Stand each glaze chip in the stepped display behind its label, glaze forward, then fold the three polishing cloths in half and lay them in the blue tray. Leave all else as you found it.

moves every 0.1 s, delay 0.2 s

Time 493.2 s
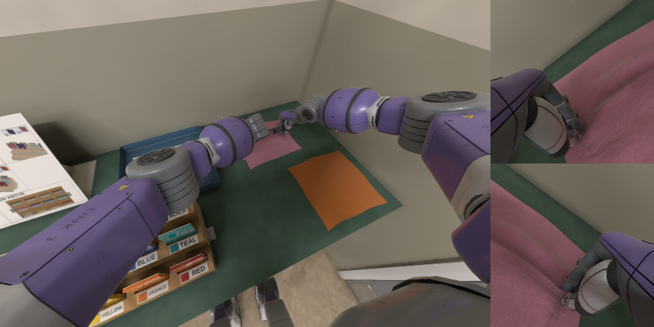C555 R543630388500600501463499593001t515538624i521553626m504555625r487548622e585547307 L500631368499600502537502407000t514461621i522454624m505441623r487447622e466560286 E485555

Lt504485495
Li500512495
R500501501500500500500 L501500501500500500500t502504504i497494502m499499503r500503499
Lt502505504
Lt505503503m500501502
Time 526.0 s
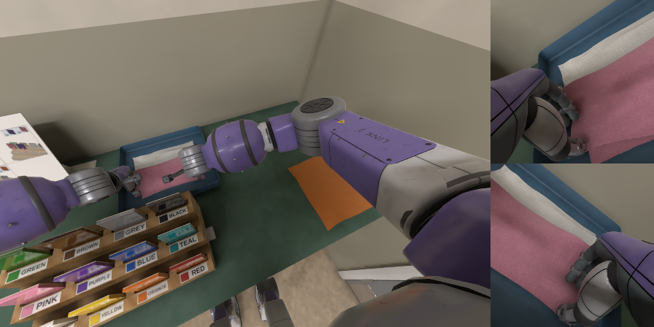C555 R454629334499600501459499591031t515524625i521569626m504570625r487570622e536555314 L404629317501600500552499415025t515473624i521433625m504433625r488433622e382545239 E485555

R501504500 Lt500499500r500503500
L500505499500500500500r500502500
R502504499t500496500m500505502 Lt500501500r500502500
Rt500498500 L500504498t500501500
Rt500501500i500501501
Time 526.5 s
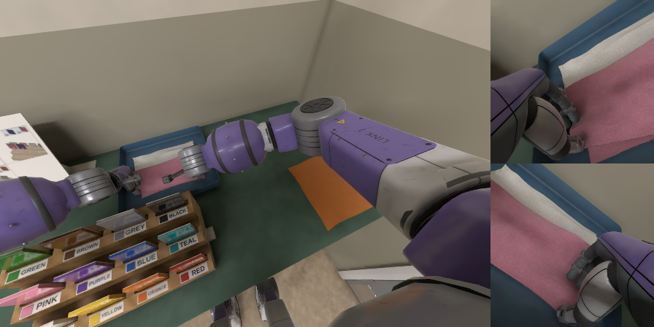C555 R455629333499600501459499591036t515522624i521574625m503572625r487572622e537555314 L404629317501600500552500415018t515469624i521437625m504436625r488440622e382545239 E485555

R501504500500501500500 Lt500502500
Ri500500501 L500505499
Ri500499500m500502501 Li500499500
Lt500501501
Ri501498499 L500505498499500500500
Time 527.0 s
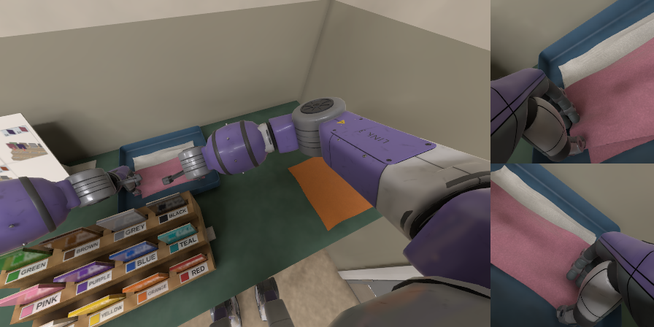C555 R455629333499600502460498592036t515522624i521574626m504573625r487572622e537555314 L404629317501600501553500415019t515470623i520437624m504436625r488441622e382545239 E485555

hold
Ri500497500m500502501
Rm500501501
Ri500497500
Rt500502500i500496500m500498501r500498500
Rt500508499i500494499m500498500r500495500
R501504501t501515497i499491498m500496499r500494500
R500504501t501517496i499490498m500495499r500495500
R500503501t501508498i500494499r500496500
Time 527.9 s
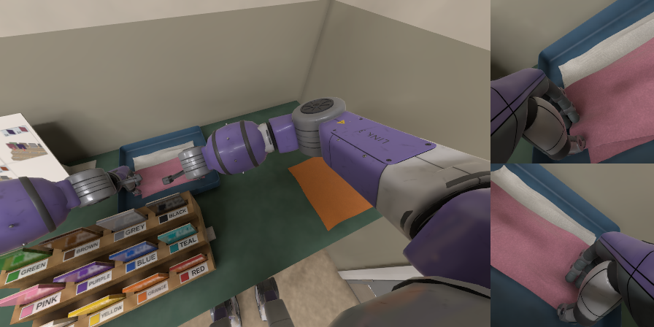C555 R455629333499600502460498592028t515527624i521569625m504570625r487568622e537555313 L404629317501600500552500415018t515470624i520436624m504436625r488441622e382545239 E485555

R500503500t499500500i500498500r500497500
Rt499495502r500497500
Rt499495502i500501501
R500504500500500500500t500496501m500501501r500498500
R500504500501500500500t500497501m500500501
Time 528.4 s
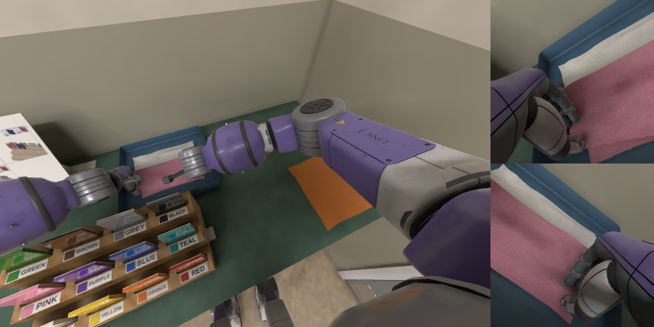C555 R455629334499600502460498592014t515535623i521563624m504565624r487563622e537555313 L404629317501600500552500415018t515470624i520436624m504436625r488441622e382545239 E485555

R501504499501499500500r500498500
Rt500497501
R500504500500500500500
R500504500
hold
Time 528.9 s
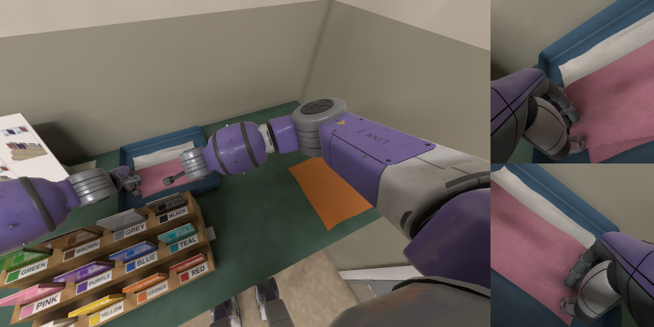C555 R455629334498600504459496591015t515533623i521562625m504564624r487560622e537556313 L404629317501600500552500415018t515470624i520436624m504436625r488441622e382545239 E485555

hold
R500498500
R500495500
R500496500
Rt500493500i500506500m500505500r501509500
R501500500
Rr500508500
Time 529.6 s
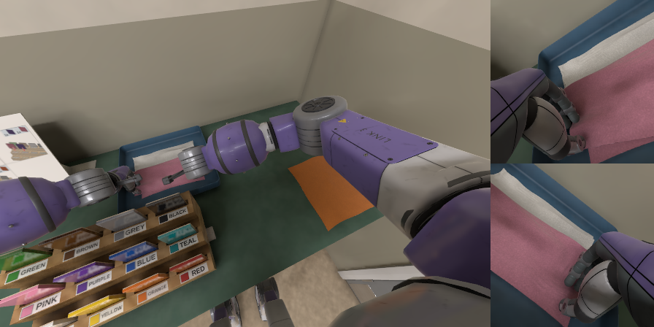C555 R455628333498600503460496591018t515531624i521564625m504565625r487560622e537555314 L404629317501600500552500415018t515470624i520436624m504436625r488441622e382545239 E485555

hold
L500500500500500500500
hold
hold
L500501500
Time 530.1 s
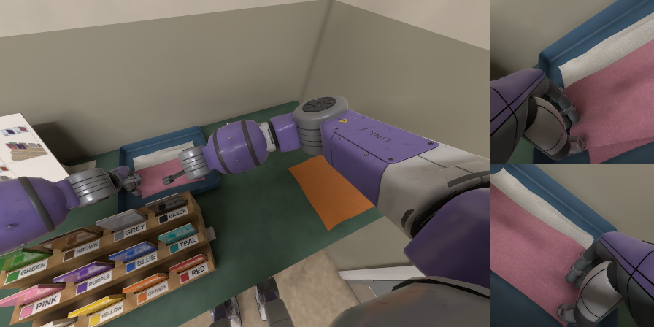C555 R455628333498600503460496591030t515524624i521569625m504570625r487569622e538555314 L404629317501600500552500415019t515470624i520436624m504436625r488441622e382545238 E485555

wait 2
R500502500
R500503500
R500503500
R500504500
R500504500
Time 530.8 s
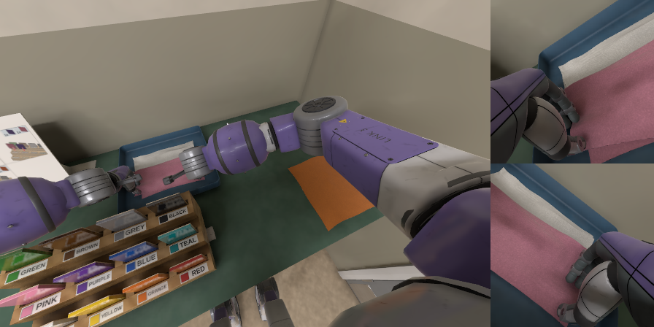C555 R455628333498600503459496591030t515524624i521569625m504570625r487570622e538555314 L404629317501600500552500415020t515471624i520436624m504436625r488441622e382545238 E485555

R500504500
Rt500500501
Rm500500501
hold
hold
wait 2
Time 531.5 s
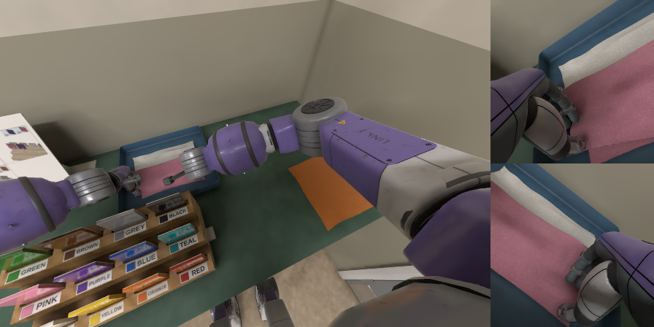C555 R455629333498600503459496591030t514524624i521569625m504569625r487570622e537555313 L404629317501600500552500415020t515471624i521436625m504436625r488441622e382545239 E485555

L500502500
R501504501499500499500t501499500 L500503500
L500504500
R500504500500500500500
hold
L499504500
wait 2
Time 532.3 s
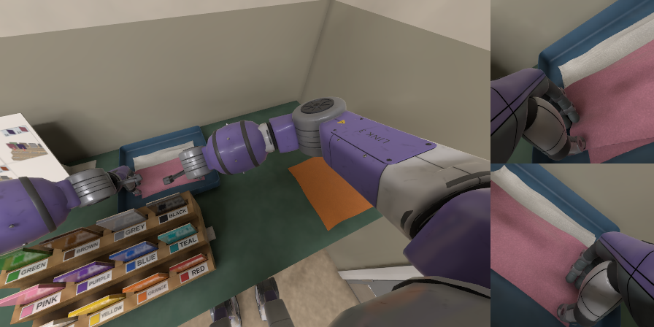C555 R455629334499600503459497591030t515524624i521569625m504569625r487570622e537555314 L404629317501600500552500415020t515471624i520436624m504436625r488441622e382545239 E485555

Rt501503500i500497500m500496500r500495500 Lt500498500i500501501m500501500
R500503501t500504500i500496500m500495500r500494500 Lt501492498i500504500m500503500
R500504501m500495500r500494500 Lt501486496i500507499m500504499
Rt500504500i500496500m500495500r500494500 Lt502484495i500509497m500505498r500502500
Rt500504500i500496500m500495500r500494500 Li500507498
Rt500504500m500495500r500494500 L500504500m500503499r500502500
Rt500504500i500496500m500496500r500494500 L500504500i500504499
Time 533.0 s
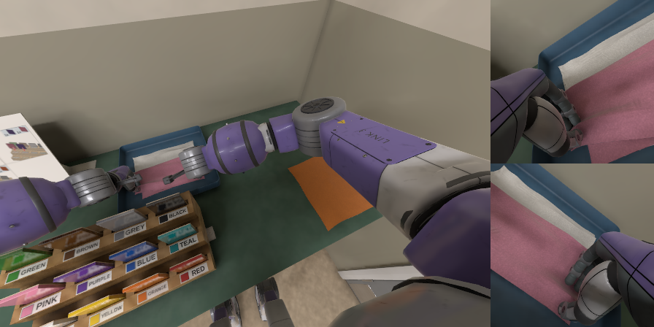C555 R455629334499600502459497591022t515527624i521565625m504564625r487563622e537555313 L404629317501600501553500415003t516459621i520442623m504440624r488441622e382545239 E485555

Rt500504500i500496500m500496500r500494500 Li500504499r500501500
Rt500504500i500496500m500496500r500494499 Lt500494498i500505499m500501500r500501500
Rt500504500i500496500m500496500r500494499
Rt500504500i500496500m500496500r500494500 L500505499t500493498m500502500r500501500
Rt500505500i500496500m500496500 Li500505499r500501500
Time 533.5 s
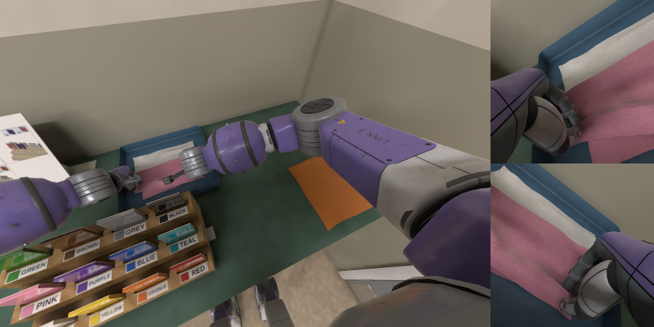C555 R455629334499600503459497591010t515533624i521559625m504557625r487553622e537555314 L404630317501600501553500415000t516458621i521443623m504443623r488443622e382545239 E485555

Rt500505500i500496500m500496500 L500504499
Rt500506500i500495500m500496500 Li500506499m500502500r500501500
Rt501507500i500494500m500496501 Lt501492497r500501500
Rt501502499i500494499m500495500 Li499507498r500502500
Rt501504499i500494499m500497500 Lt500491497m500502499
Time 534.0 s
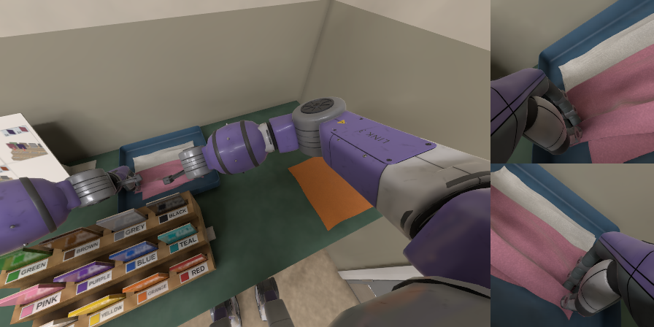C555 R455629334498600503459497591001t514536625i521554626m504551625r487547622e537555314 L404629317501600501553501415000t516458622i521444624m504444624r488445622e382545239 E485555

R501504500t501513496i499494498m500497498
R501504500t502520494i499491497m501496498 Li500507498m500502499
Rt503524492i499490496m501495497
hold
Rt502523492 Lt501490496m500503499r500501500
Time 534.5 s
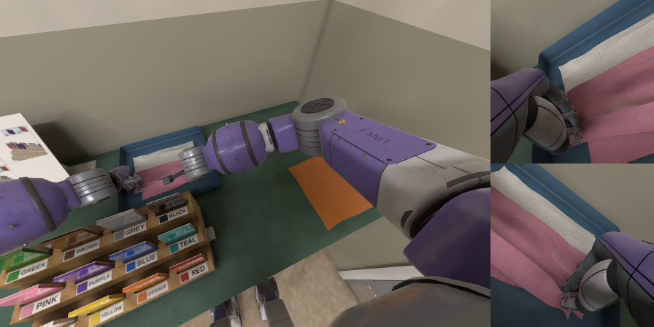C555 R455629334499600503459497591000t514537625i521550626m504549625r487547622e537555314 L404629317501600501553501415000t516458622i520444624m504444624r488447622e382545239 E485555

R500504501 L500504499
R500504502
L500505500
R500503502
R499504502
hold
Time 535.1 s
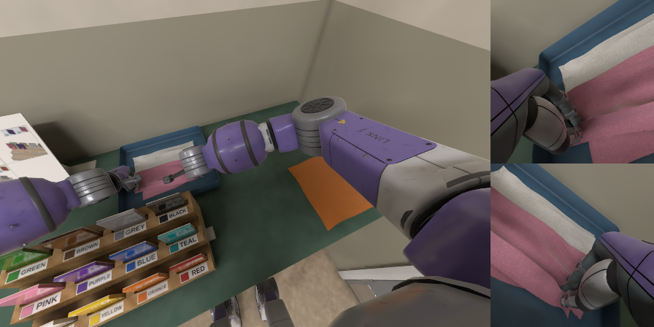C555 R455629334499600503459497591000t515538625i521551626m505550626r487547622e537555314 L404629317501600501553501415000t516458622i521444624m504445624r488448622e382545239 E485555

R500504501 L500504499
R500504502
hold
hold
L500505499
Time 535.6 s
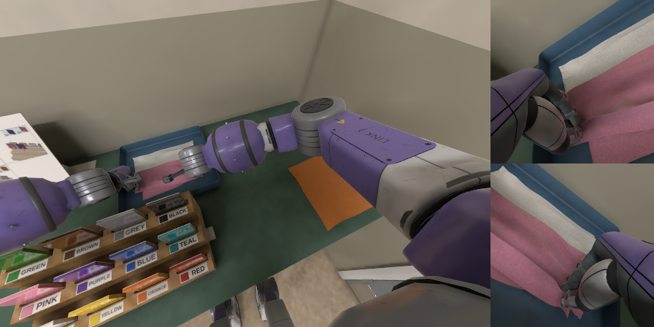C555 R454629335499600503459497591000t515538625i522551626m505550626r487547622e536555314 L404629317501600501553501415000t516458622i521444624m504445624r488448622e382545239 E485555

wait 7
R499499502 L500500500
R498494504 L500495501499501500500
R498490505 L499490502499502500500i499508497
R498489503 L499487502
R498489503 L500488502500501500500
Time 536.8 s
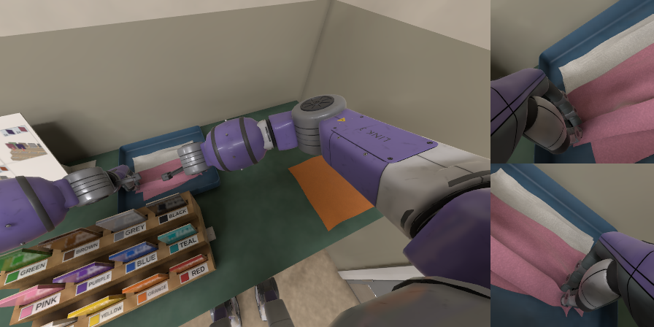C555 R454627335499600502459497591000t515539625i522552626m505550626r487547622e537554313 L404628317501600500552500414000t516458622i521444625m504445624r488448622e382545238 E485555

R498488504499500499500i498488495 L499488503
R498489504 L499488503500501500500
R498489503 L499488502499502500500
R498489503 L499489501
R499491503 L500490501500501500500
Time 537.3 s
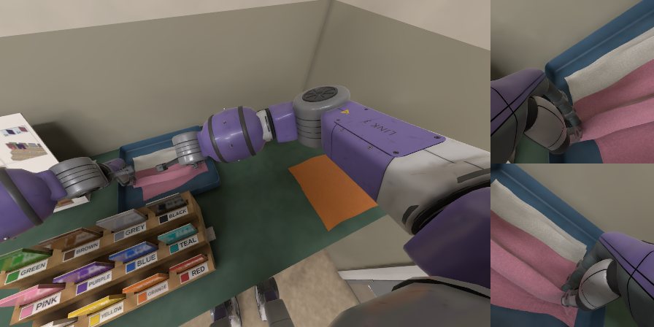C555 R453620337500600502460498591000t514539625i520552626m505550626r487547622e536550315 L404621318501600500550500413000t516458622i520444624m504446624r488448622e381542237 E485555

R499495502 L500494501
hold
hold
hold
R500500500
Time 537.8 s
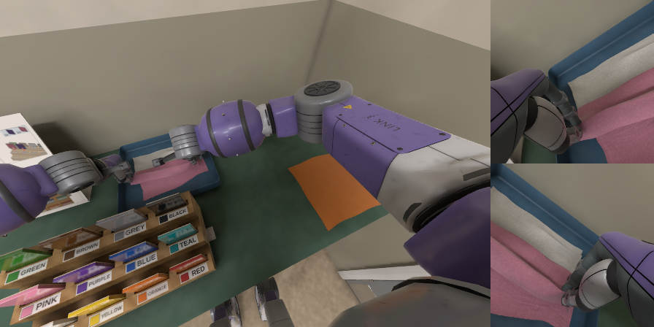C555 R452617339500600502460498591000t514539625i520552626m504550626r487547622e536548316 L403617319500600499548499413000t516458622i520444624m504446624r488448622e380540236 E485555

hold
hold
R498495504 L499495504
R497490508 L497489507500501501500
R496487510 L497486509
R496487511499500500500 L497486509500501500500
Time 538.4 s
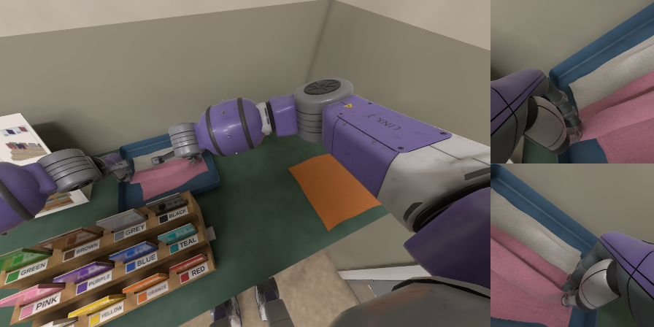C555 R452615340500600502460498591000t514539625i520552626m504550626r487547622e536548316 L403616320500600500548499412000t516458622i520444624m504446624r488448622e380540236 E485555

R496487511 L496486509
R496487510 L496486509500501500500e500491505
R496486510 L497485509
R496485510 L497485509500501500500
R497485508 L498485507500502500500
